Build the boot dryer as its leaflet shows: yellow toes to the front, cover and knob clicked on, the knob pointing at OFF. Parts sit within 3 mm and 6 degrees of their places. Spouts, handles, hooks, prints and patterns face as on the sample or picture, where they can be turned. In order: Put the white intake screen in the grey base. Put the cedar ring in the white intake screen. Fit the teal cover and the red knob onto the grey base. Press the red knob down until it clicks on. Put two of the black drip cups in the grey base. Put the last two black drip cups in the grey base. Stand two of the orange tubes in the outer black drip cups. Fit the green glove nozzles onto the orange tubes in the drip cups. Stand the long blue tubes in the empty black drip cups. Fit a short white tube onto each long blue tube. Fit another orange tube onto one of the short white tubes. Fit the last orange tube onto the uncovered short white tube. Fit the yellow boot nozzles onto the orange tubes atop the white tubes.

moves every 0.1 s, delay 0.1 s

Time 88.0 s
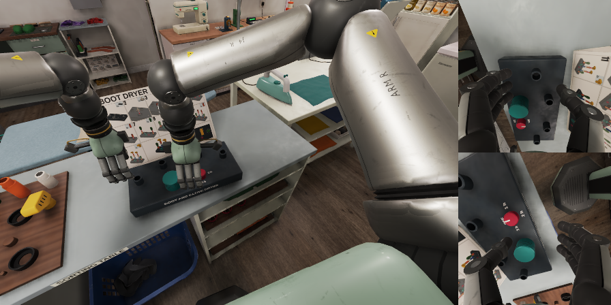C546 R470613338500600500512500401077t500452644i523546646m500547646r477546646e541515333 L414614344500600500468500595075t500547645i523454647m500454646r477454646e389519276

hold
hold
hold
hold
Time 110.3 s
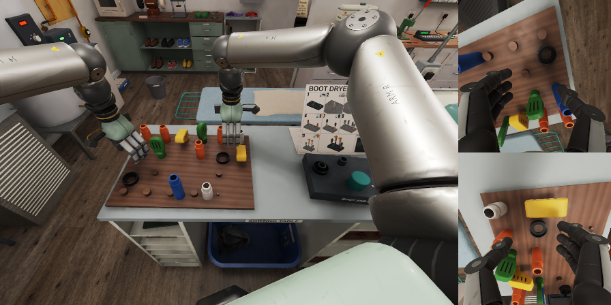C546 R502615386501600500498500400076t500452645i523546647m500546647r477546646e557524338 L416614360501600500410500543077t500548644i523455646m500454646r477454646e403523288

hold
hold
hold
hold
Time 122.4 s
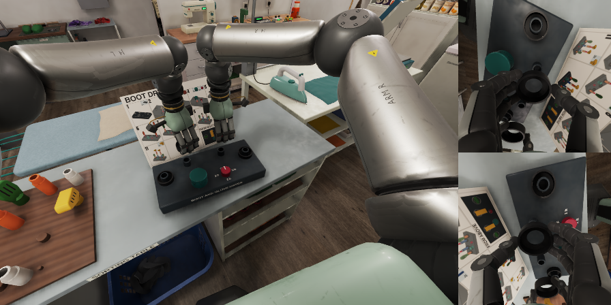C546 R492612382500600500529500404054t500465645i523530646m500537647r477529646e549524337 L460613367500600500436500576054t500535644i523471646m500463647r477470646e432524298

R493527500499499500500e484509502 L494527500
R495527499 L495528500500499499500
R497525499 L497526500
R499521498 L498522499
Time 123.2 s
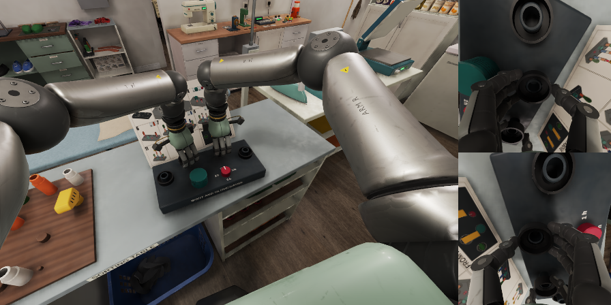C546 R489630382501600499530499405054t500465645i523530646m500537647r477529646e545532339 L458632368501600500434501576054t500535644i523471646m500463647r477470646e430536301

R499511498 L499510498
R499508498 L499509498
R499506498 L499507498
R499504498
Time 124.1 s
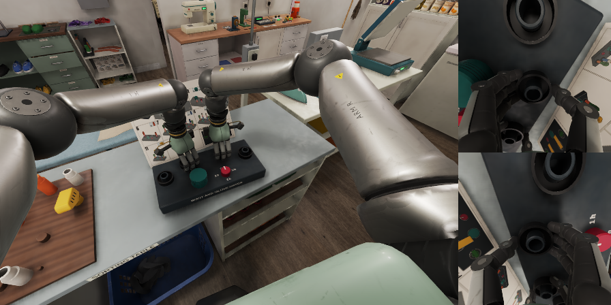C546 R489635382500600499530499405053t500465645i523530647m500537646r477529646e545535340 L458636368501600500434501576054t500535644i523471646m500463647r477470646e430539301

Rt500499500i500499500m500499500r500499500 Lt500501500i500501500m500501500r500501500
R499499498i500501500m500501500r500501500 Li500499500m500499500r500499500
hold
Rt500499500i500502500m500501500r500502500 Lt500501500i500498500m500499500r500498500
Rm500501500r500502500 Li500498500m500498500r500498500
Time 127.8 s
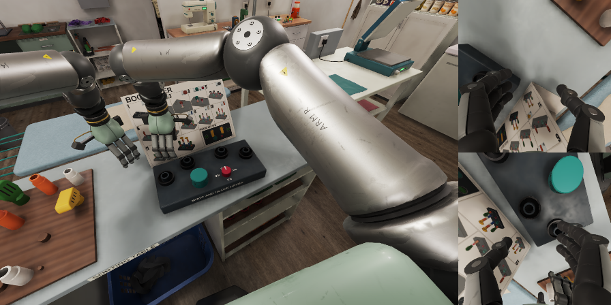C546 R446611364501600500498500400077t500452645i523546647m500546647r477546647e510524324 L402616358500600500415500552076t500547645i523455646m500454646r477454646e398522284

L457492492500494500500
R502500499 L461493492500494500500
L470495493500496501500
L479496495500497501500
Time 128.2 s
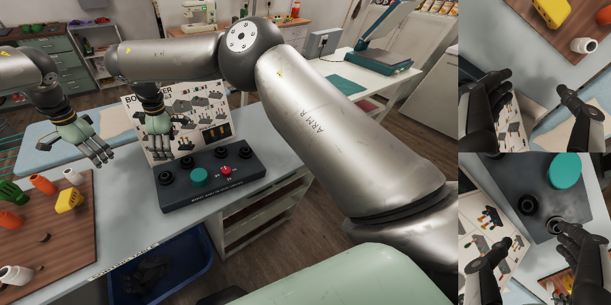C546 R446611364500600500498500400077t500452645i523546647m500546647r477546647e509524324 L383613355501600500411501545076t500547645i523455646m500454646r477454646e393522281

L489497497
L497498498
hold
hold
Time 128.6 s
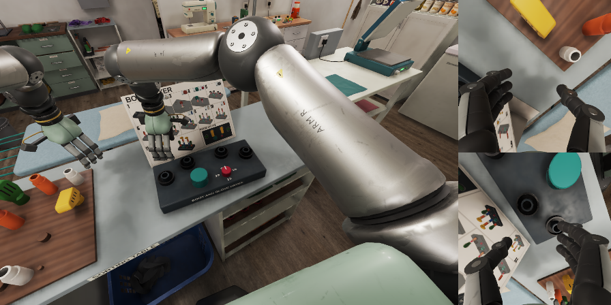C546 R446611364500600500498500400077t500452645i523546647m500546647r477546647e509524324 L378612354500600500410500543076t500547645i523455646m500454646r477454646e393523280

hold
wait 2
R504499499 L503498499
L504498500
hold
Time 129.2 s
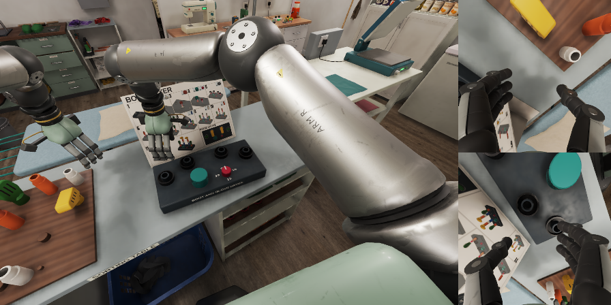C546 R446611364500600500498500400077t500452645i523546647m500546647r477546647e510524324 L378612354500600500410500543076t500547645i523455646m500454646r477454646e393522281

R502500499
R502500499
hold
B500503500
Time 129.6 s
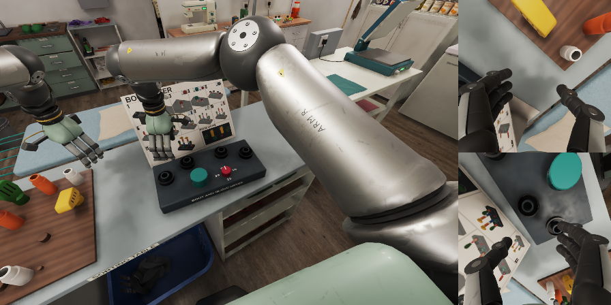C546 R446611364500600500498500400077t500452645i523546647m500546647r477546647e510524324 L379612355500600500410500543076t500547645i523455646m500454646r477454646e393523281

B499509500
B499517499
B498524500
B498531500
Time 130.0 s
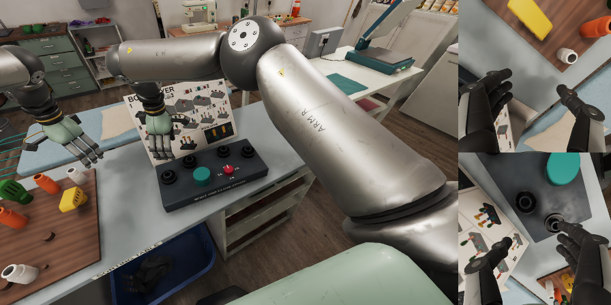C546 R446611364500600500498500400077t500452645i523546647m500546647r477546647e509524324 L378612354500600500410500543076t500547645i523455646m500454646r477454646e392522280

L498500497 B497537500
B497543499
B497549500
B497553500
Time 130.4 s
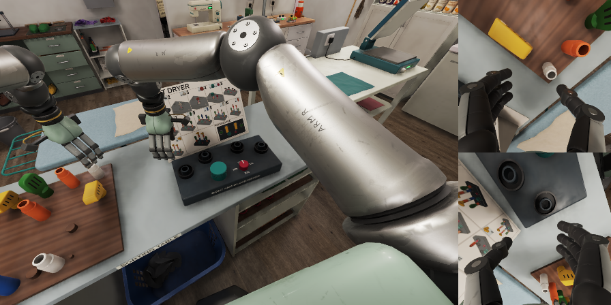C546 R446611364500600500498500400077t500452645i523546647m500546647r477546647e509524324 L378612354500600500410500543076t500547645i523455646m500454646r477454646e392522280

B496557500
B496560499
B496564500
B495566500
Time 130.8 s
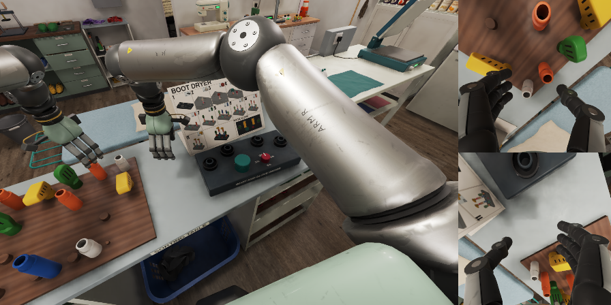C546 R446611364500600500498500400077t500452645i523546647m500546647r477546647e509524324 L378612354500600500410500543076t500547645i523455646m500454646r477454646e392523280

B495567500
B495567499
B496568499
B496565499
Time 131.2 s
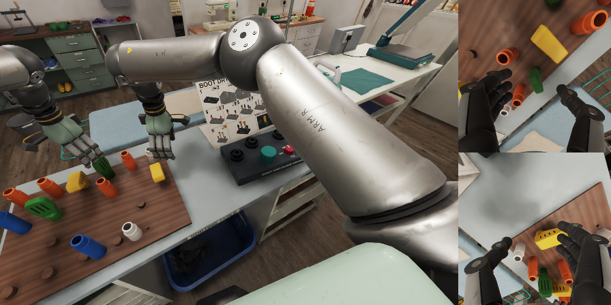C546 R446611364501600500498500400077t500452645i523546647m500546647r477546647e510524324 L379612355500600500410500543076t500547645i523455646m500454646r477454646e393523281

B496563500
B495561500
B496558500
B496554500
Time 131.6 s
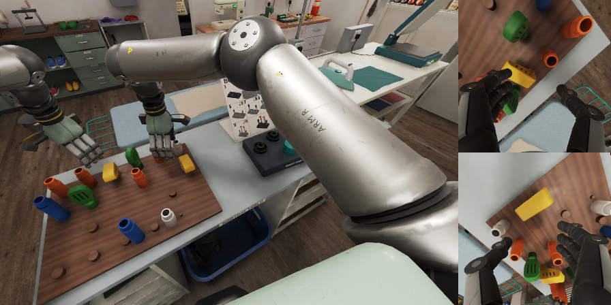C546 R447611364501600500498500400077t500452645i523546647m500546647r477546647e510524324 L379612355500600500410500543076t500547645i523455646m500454646r477454646e393522281

B497549500
B497543500
B498537500
B498531499
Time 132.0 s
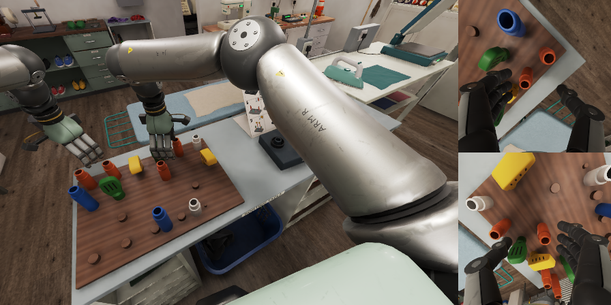C546 R447611364501600500498500400077t500452645i523546647m500546647r477546647e511524325 L379612355500600500410500543076t500547645i523455646m500454646r477454646e394522281

B498525499
B498518500
B499510500
hold
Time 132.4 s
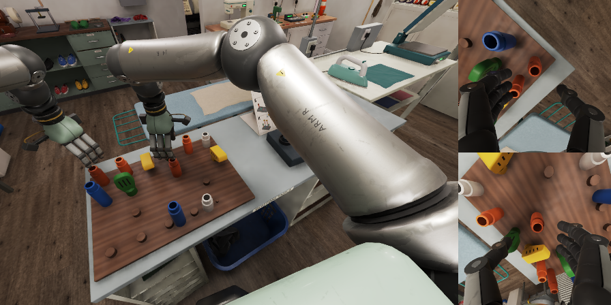C546 R447611364501600500498500400077t500452645i523546647m500546647r477546647e511524325 L379612355500600500410500543076t500547645i523455646m500454646r477454646e394522281

hold
R502499498i500499500r500499500 L502499498i500501500m500501500r500501500
R499499496t500504500i500496500m500496500r500496500 L499499494t500497500i500505500m500505500r500504500
R497499494t500507500i500492500m500493500r500492500 L496499492500499500500t500493500i500508500m500508500r500508500
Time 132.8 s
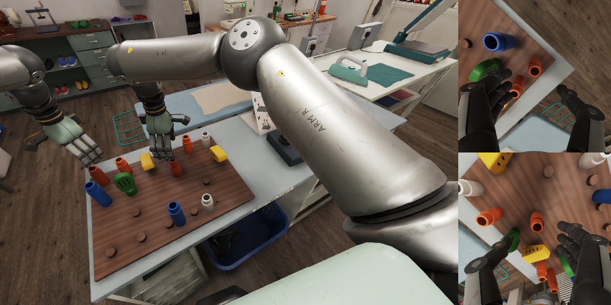C546 R446611363500600500498500400075t500452645i523545647m500546647r477545647e509524324 L378612354500600500410500543074t500547645i523456646m500455646r477455646e391522279

R497499494500499500500t500510500i500490500m500490500r500490500 L497499493t500490500i500511500m500511500r500510500
R499500495500499501500t500512500i500489500m500489500r500489500 L499499494500499500500t500488500i500511500m500511500r500512500
R501500497t500510500i500495500m500495500r500495500 L500499495t500490500i500505500m500505500r500505500
R502499498t500505500i500495500m500495500r500495500 L501499496t500495500i500504500m500505500r500505500
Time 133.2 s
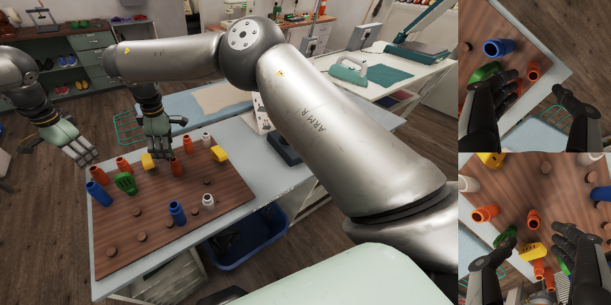C546 R445611362500600500499500400054t500463645i523534647m500535647r477534647e510524324 L377612352500600500409500542052t500536645i523467646m500466646r477466647e390522278

Rt500501500i500499500m500499500r500499500 Lt500499500i500501500m500501500r500501500
Rt500503500i500497500m500497500r500497500 Lt500497500i500503500m500503500r500503500
Rt500501500r500499500 Lt500499500i500501500m500501500r500501500
Rt500502500i500499500 Lt500498500r500501500
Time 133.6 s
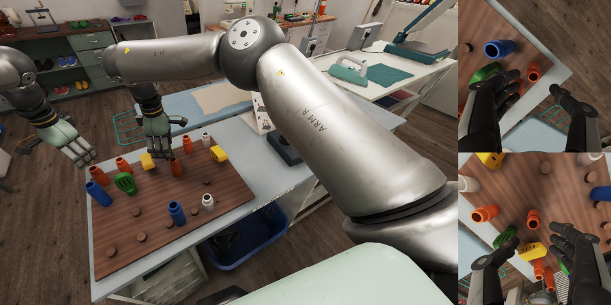C546 R445611362500600500499500400049t500466645i523532647m500533647r477532647e510524324 L377612351500600500409500542047t500534645i523469646m500468646r477468647e390522278

Rt500506499i500496499m500496499r500496499 Lt500493499i500503500m500503500r500503500
Rt500501500i500499500m500499500r500499500 L501499499t500498500i500501500m500501500r500501500
Lt500501500
Ri500501500 L501499498t500502500i500499500
Rt500499500
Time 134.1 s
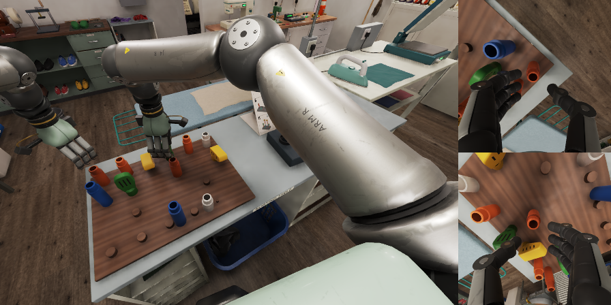C546 R445611362500600500499500400045t500468645i523530647m500531647r477531647e510524324 L377612351500600500409500542044t500532645i523470646m500470646r477469647e390522278

hold
hold
R504508500 L503507500
R506518500 L504516501
R506525500 L505524502
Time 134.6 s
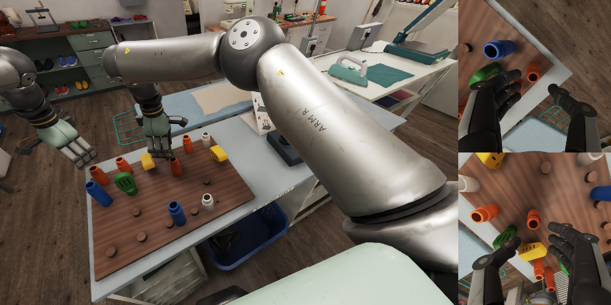C546 R445613362500600500499500400046t500467645i523531646m500531647r477531647e510526326 L377614352500600500409500542045t500532645i523469646m500470646r477469647e390524279

R505526500 L505525502e499522508
R504525500 L504524500
R503521499 L502521499
R502515498 L501514499
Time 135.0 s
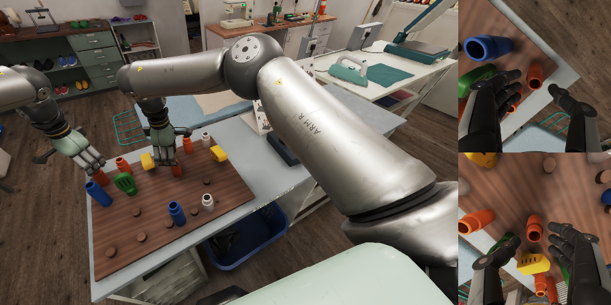C546 R446624363500600500499500400046t500467645i523531646m500531647r477531647e511532327 L378625352500600500409500542045t500532645i523469646m500470646r477469647e388531280

R502509499 L502508499
R502504499 L502504498
R502501499
L501499499
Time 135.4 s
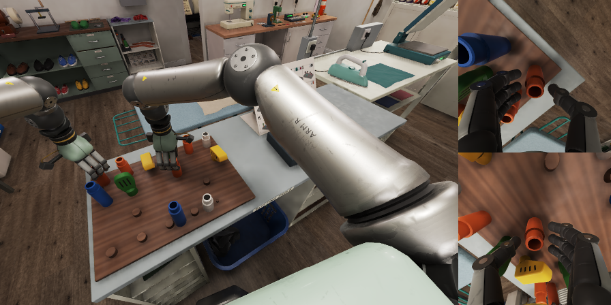C546 R446628363500600500499500400046t500467645i523531646m500531647r477531647e511533328 L378629352500600500409500542045t500532645i523469646m500470646r477469647e388533280

hold
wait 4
R501499499
hold
hold
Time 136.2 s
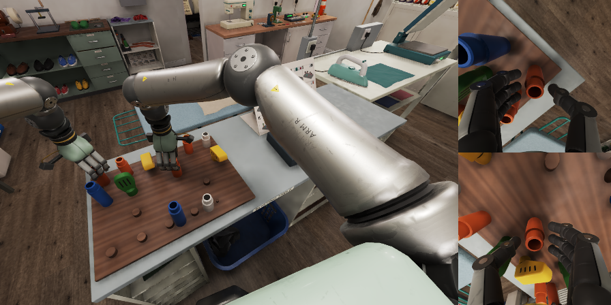C546 R446628363500600500499500400046t500467645i523531646m500531647r477531647e511533328 L378629352500600500409500542045t500532645i523469646m500470646r477469647e388533281

hold
R501500498t500503500i500497500m500496500r500496500 L501500499t500497500i500503500m500503500r500503500
R500500498t500507500i500493500m500493500r500493500 L501501499t500494500i500507500m500506500r500507500
Rt500510500i500490500m500490500r500490500 Lt500490500i500510500m500510500r500510500
Rt500503500i500499500m500499500r500499500 L502499499t500498500i500500501m500500501r500501500
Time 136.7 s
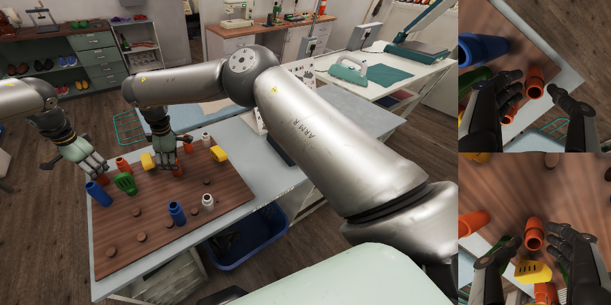C546 R446628363500600500499500400035t500472645i523525646m500525647r477525647e510534328 L378630353500600500409500542035t500528645i523475646m500475646r477475647e388533281

Rt500505499i500498499m500497499r500498499 Lt500496500i500502500m500502500r500502500
Rt500501500i500499500m500498500r500498500 Lt500499500i500501500m500501500r500501500
Rt500505500i500496500m500495500r500495500 Lt500496500i500506500m500506500r500505500
L501499499t500496500r500505500
